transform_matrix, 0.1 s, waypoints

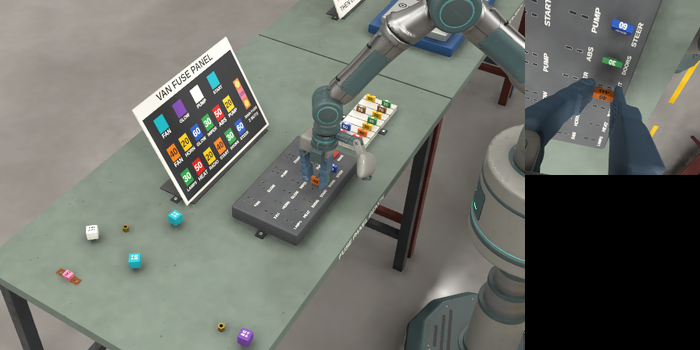R 577 119 81, 0 0 -100, -95 30 0, 27. Base. Camera 385 1492 1346, 18 -72 -67, -97 -25 0
matrix: -0.300 -0.954 0.001 0.577 -0.954 0.300 0.000 0.119 0.000 -0.001 -1.000 0.081; gripper: 0.027
base: 0.000 0.000 0.000

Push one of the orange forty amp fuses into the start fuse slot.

matrix: -0.303 -0.953 0.007 0.578 -0.953 0.303 -0.004 0.120 0.002 -0.008 -1.000 0.062; gripper: 0.000
